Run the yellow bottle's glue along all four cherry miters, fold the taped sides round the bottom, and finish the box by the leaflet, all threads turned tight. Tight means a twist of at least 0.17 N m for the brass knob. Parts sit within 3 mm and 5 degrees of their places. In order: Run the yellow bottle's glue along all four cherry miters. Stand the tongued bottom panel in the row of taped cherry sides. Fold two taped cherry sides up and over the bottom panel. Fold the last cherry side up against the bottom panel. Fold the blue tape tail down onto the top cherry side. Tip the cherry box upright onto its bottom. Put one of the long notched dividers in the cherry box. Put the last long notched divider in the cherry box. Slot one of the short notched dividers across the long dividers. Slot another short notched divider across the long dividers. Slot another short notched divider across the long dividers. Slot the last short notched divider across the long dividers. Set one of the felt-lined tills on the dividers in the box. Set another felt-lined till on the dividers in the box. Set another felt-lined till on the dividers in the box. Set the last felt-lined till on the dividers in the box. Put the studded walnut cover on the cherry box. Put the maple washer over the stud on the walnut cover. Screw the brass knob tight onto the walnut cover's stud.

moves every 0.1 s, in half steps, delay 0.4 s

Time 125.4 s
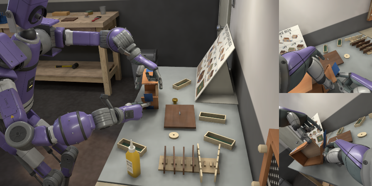C527 R486645504506538592600501493000t532578595i529610622m506540564r490537559e387635444 L503621505497597474400499507060t515504624i515402625m507456574r490460566e455592589

R499476520490508515500 L509510597493500501500
R502476521490508515500 L505522570495500502500
R502480521490508515500 L502536535
R503480520490508515500e529476504 L502542510
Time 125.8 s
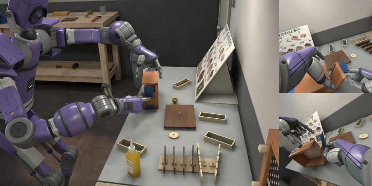C527 R487641508507544590599508489000t532578595i529610622m506540564r490537559e390630441 L504617522497595470400499507060t515504624i515402625m507456574r490460566e453593606

R502480519491508513500 L501540503500500500500
R503488513494506508500 L500524500
L500508500
R499498502
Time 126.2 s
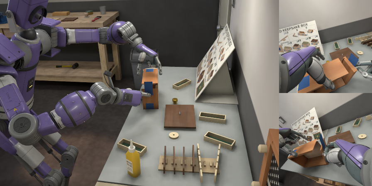C527 R487636512507552585596518481000t532578595i529610622m506540564r490537559e396625441 L505623537497594466400499507060t515504624i515402625m507456574r490460566e447598621

Lt500497500i500504500
Lt500495500i500506500
Li500506500
L500500500t500496500i500506500
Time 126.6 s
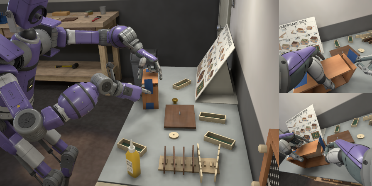C527 R487634514507556583595522477000t532578595i529610622m506540564r490537559e398623441 L505627537497594466400499507060t515504624i515402625m507456574r490460566e447599621

Lt500496500i500506500
Lt500496500i500506500
Lt500496500i500501500
Lt500496500
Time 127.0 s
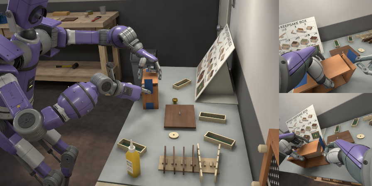C527 R487634515507556583595522477000t532578595i529610622m506540564r490537559e398623441 L505627537497594466400499507053t515500625i515408625m507456574r490460566e447599621

Lt500497500i500506500
Lt500494500i500511500m500500498r500500498
Lt501490500i501516500m500500497r500500497
Lt500489500i501514500
R500500500499500502500 Lt500488500i501514500m500500497r500500497
R500496504497502505500 L499502497m500500497r500500497
R501492512495504506500 L500504496m500500497
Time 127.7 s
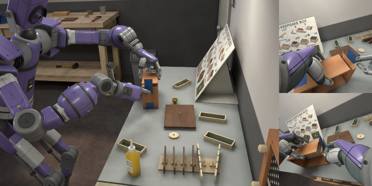C527 R487634514507556583595522477000t532578595i529610622m506540564r490537559e398623441 L505627537497594466400499507046t515495624i515412625m507456574r490460566e447599621

R502490514494504508500 L499506497m500500497r500500497
R502490514494504508500 L499508497
R504490513494506508500 Lt501488500m500500497r500499497
R503492515494506508500
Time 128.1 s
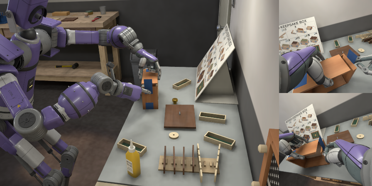C527 R487634515507556582594524476000t532578595i529610622m506540564r490537559e399623442 L505627537497594466400499507046t515495624i515413625m507456570r490460562e447599621

R502492514495504509500 Lm500500497r500499498
R503492513495504509500
R504494506 Lm500499498r500499499
hold
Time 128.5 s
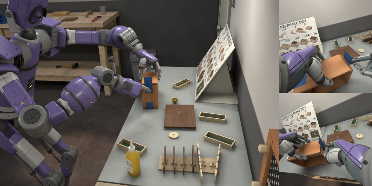C527 R487632518506561579592528472000t532578595i529610622m506540564r490537559e403621444 L505627537497594466400499507046t514495624i515413625m507456567r490460559e447600621

hold
L498510499t502484500i501517499r499499500
L499512497t502475498i502526497m500500501
R499500502 L499514497t503469497i503531496
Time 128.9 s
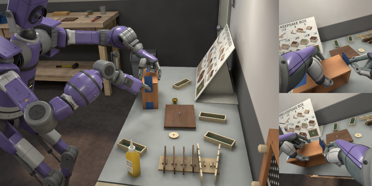C527 R488630520505564577589532468000t532578595i528610622m506540564r490537559e407619446 L505627537497594466400499507046t515495624i515413625m507456564r490459557e447600621

L497516496t503468496i503531495m500499500
Lm500500499r500500499
Ri501499500
Lt502469496
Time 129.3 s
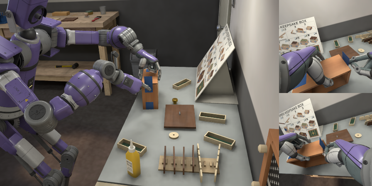C527 R488630520506564577589531468000t532578595i528610621m506540564r490537559e407619446 L505628537497594465400500507045t515495624i515414625m507455563r489457556e447600621

hold
R501498498i501499500
R496488494499500502500
R491474491499502502500i501499500
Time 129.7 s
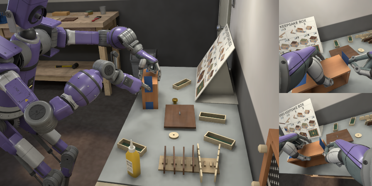C527 R487630520505564577589531468000t532578595i529610621m506540564r490537559e407619446 L505628536497594465400500507045t515494624i515414625m507455563r489457556e447600621

R491456491499502502500
R496446498i500501500
R503446508i499501500
R503458520
R505478530
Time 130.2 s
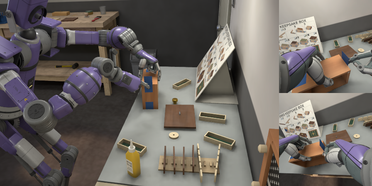C527 R486625519506564577589532467000t532578595i530609621m506540564r490537559e408616445 L505628536497594465400500507045t515494624i515414625m507455563r489457556e447600621

R504500536
R503518538
R504524531
R502526521e504506509
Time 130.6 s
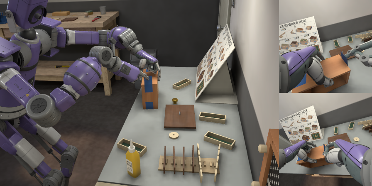C527 R486616522506564577589532467000t532578595i529610621m506540564r490537559e412612447 L505628536497594465400500507045t515494624i515414625m507455563r489457556e447600621

R503520513
R502510505
R500502500
R500488491
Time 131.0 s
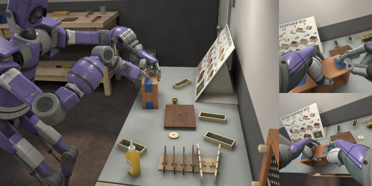C527 R487620529505564576589532467000t532578595i529610621m506540564r490537559e414614451 L505628536497594465400500507045t515494624i515414625m507455563r489457556e447600621

R499476479
R499474472
R499478472
R500488482
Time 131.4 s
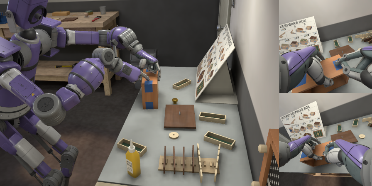C527 R487621530505564577589532467000t532578595i529610621m506540564r490537559e414614451 L505628536497594465400500507045t515494624i515414625m507455563r489457556e447600621

R502496492
hold
R501500498
hold
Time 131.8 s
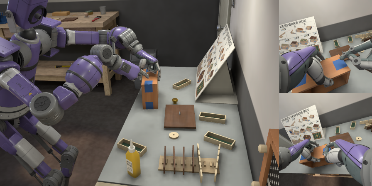C527 R486616524506564577589532467000t532578595i529610621m506540564r490537559e413612448 L505628536497594465400500507045t515494624i515414625m507455563r489457556e447600621

hold
L501508498
L501506498t501476498i501524497
Lt500492500i500508500
L498506499t500501500i500499500
Li501498500
L500504500t501501500i501498500
Lt500502500i500499500
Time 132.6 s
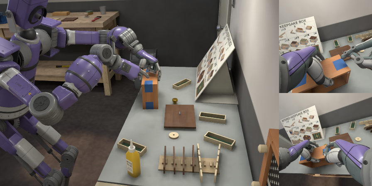C527 R486616524505564577589532467000t532578595i529610621m506540564r490537559e413612448 L505628536497594465400499507045t515495624i515414625m507455563r489457556e447600620

Lt500505500i500494500m500500502r500501502
L500500500t500510500i500490500m500501506r500501505
Lt500507500i500492500m500502507r500501506
Lm500501507r501501505
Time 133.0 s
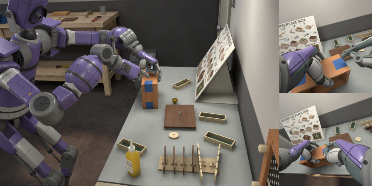C527 R486616524505564577589532467000t532578595i529610621m506540564r490537559e413612448 L505629536497594466400499507049t515497624i516411625m507455563r489457556e447600620

R496500498 L500496500m500500506r501501505
R484496487 L500478500t500499500r500501504
R471490474 L500456500
R464488466 L500444500r500500502e506470496
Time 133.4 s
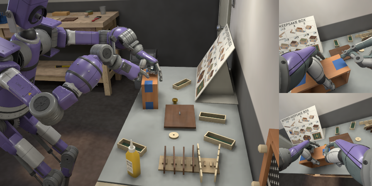C527 R486616524505564577589532467000t532578595i529610621m506540564r490537559e413612448 L505629536497594466400499507061t515506624i515402625m507457569r489458561e447600620

R465490468 L500448500e506468496
R478494482 L500468500m500500501
R492498494 L500488500
hold
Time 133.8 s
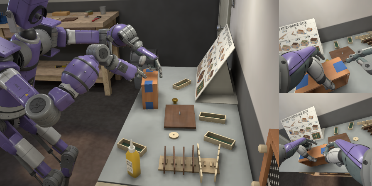C527 R482615520506564576589532466000t532578595i529610621m506540564r490537559e410612445 L505623536497594466400499507060t515505624i515402625m507456574r490460565e448598620

hold
hold
Lt500501500i501499500m499500504
Lt500503500i503496500m499497521
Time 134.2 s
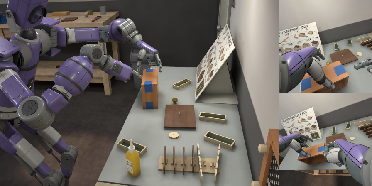C527 R478613517506564577589532467000t532578595i529610621m506540564r490537559e406611441 L505617536497594466400499507060t515504624i515402625m507456574r490459566e448594619

Lt500506499i506494499m498475542
Lt500506499i507494499m500451544
Lt500505499m500442529
Lm502463510
Lm501479501
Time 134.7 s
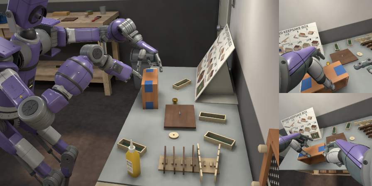C527 R479613517505564577589532467000t532578595i529610621m506540564r490537559e406611441 L505617536497594466400499507064t515506624i517399625m506456587r490459566e448594619

hold
hold
Rt500494508i499499501m500499505
Rt497472524i498498502m500499522r500501501
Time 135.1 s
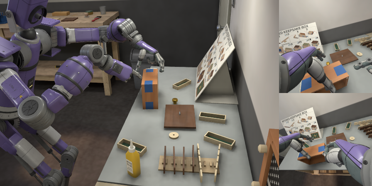C527 R479613517505564577589532467000t532578595i529610621m506540564r490537559e406611441 L505617536497594466400499507096t515512623i523394624m506400625r490459566e448594619

Rt491442532i496497503m500526553r500501504
Rt487427522i496496502m500559555
Rt485435507m501559538r500501505
Rt490459497m501542511r500502504
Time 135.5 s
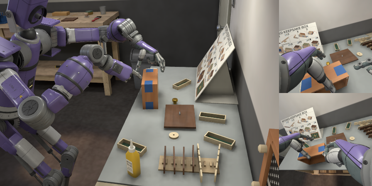C527 R479613517505564577589532467000t533575598i528610622m506539566r490537559e406611441 L505617536497594466400499507096t515512623i523394624m506393625r490459566e448594619

Rm501521500
Rt498493498
hold
B503502500
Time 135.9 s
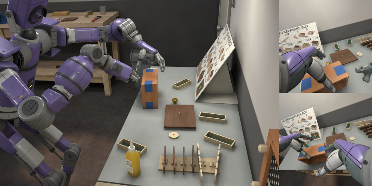C527 R479613517505564577589532467083t519500626i524602625m506592626r490539564e406611441 L505617536497594466400499507096t515512623i523394624m506393625r490459566e448594619

B510508500
B520517500
B530525500
B537529500
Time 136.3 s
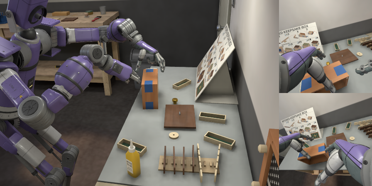C527 R479613517506564577589532467096t515488623i524601626m507606625r490540566e407611441 L505617536497594466400499507096t515512623i523394624m506393625r490459566e449594620

B539531500
B536529500
B531525500
B522518500
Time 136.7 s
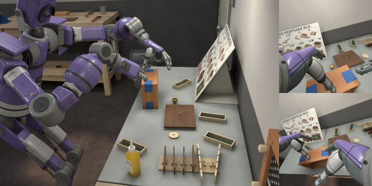C527 R489613522506564577589532467096t515488623i524601626m507606625r490540566e415611445 L515617542497594466400499507096t515512623i523394624m506393625r490459566e457594624

B511509500
hold
hold
hold
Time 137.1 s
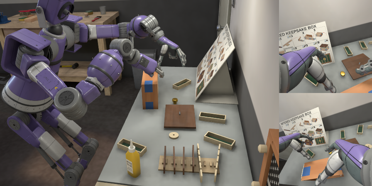C527 R506614531505564576589532467096t515488623i524601626m507606625r490540566e432611454 L533617550496594466400499507096t515512623i523394624m506393625r490459566e474594632

hold
hold
hold
hold
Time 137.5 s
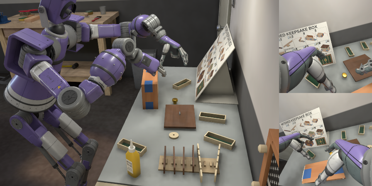C527 R507613531506564577589532467096t515488623i524601626m507606625r490540566e436611456 L533617550497594466400499507096t515512623i523394624m506393625r490459566e478594634

R485510472487498491500t500503501i500499500m500496500 L500514531512506490500t500496501i500508501m500504500
R470522444474496480500t500509501i500493500m500490500 L502530562522510480500t500491501i500514501m500510500
R464526430469494477500t500511501i500492499m500488500 L499538576526512475500t500488501i500515501m500512500
R463526432469492477500t500512500m500488500 L497538575528512476500t500486500i500513500m500512500
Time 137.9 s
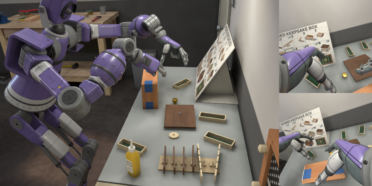C527 R507613531505564577589532467096t515488623i524601626m507606625r490540566e435611456 L534617551497594466400499507096t515512623i523394624m506393625r490459566e477594634

R464528430469494477500t500511500i500493499m500488500 L499540576528512476500t500488500i500513500m500512500
R464528430469494477500t500512500i500489500m500488500 L499540576528512476500t500487500i500512500m500512500
R465528433469494477500t500514500i500487500m500488500 L498538573528514476500t500486500i500512500m500512500e462498552
R464528434467492476500t500512500i500488500m500488500 L496536570528514476500t500487500i500512500m500512500
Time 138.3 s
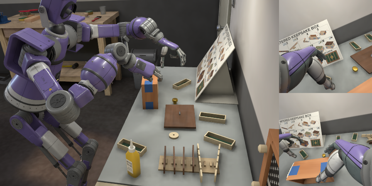C527 R502618520512575565593514466082t515498624i523593626m506596625r490540566e427611449 L534623563508598480402511515081t515502624i523409625m506404625r490459566e474595641

R467524442469492477500t500511500i500488500m500488500e421472470 L491532561527514478500t500489500i500510500m500512500
R470522449468490479500t500509500i500489500m500489500 L487532552527516478500t500491500i500505500m500512500
R475520458468490479500t500508500i500495500m500495500 L484530544527516478500t500498500i500502500m500505500
R476520463468490479500t500502500i500496500m500496500 L481528537527516478500t500498500i500501500m500504500
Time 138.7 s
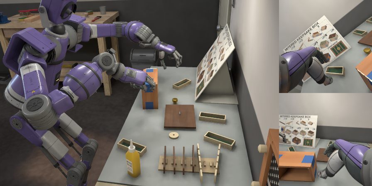C527 R495624505524585548595490469054t515512624i523581625m506581625r490540566e411610440 L534631580524597499407523528050t515486624i523424625m506418625r490459566e466597653

R479518467469490482500t500503500 L477524531524518479500
R482516470469488482500 L475524527524520479500t501489498i500506499m500506498r500500498
R483514476467488481500t500507499i500496499m500496499r500500498 L472522524524518479500t500499500i501500500m500501500r500501500
R483514480468488484500t500501500i500499500m500499500r500500501 L469520520526518480500t501491498i500504499m500504499r500500499
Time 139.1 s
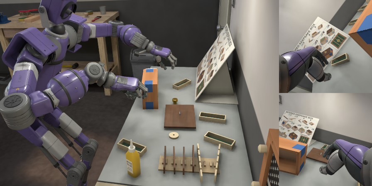C527 R490629494536589529593469481032t515523624i523570625m506570625r490540566e395604434 L532637591540590514415531543032t515477624i523431625m506430625r490459566e457597661

R484514483468488484500i500501500m500501500r500500501 L465520516526520480500t499503501i500497501m500498501r500500501
R486514484468486484500 L460520513524520479500
R486514488466486483500t500499500m500501500 L452520507523522478500
R487512491468486484500 L447516502523522478500i500499500
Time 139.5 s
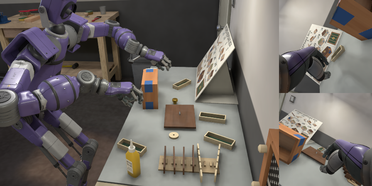C527 R487632487547588512588453498025t515527624i523567625m506567625r490540565e386599432 L527641597556579523428534560024t515472624i524434625m506434625r490460565e450598667

R487512495469486482500 L442514495522522480500t500501500
R487512498469486482500 L438512489522522480500
R487510503468486484500 L435510482522522480500
R489510508467484485500 L435508478523524478500
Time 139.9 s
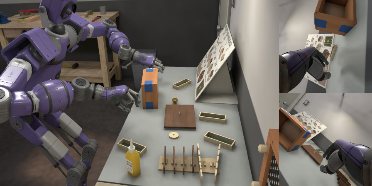C527 R484635484557582497581444519029t515525624i523569625m506569625r490540566e380596432 L518645599571565526443532576027t515474624i524432626m506432625r490460566e443598671

R490510511467484485500 L439506471521524477500
R491510513468484484500 L446506465520524479500
R492510516468484484500 L452502457518524478500
R494510520468482484500 L458500447518526478500e516524486
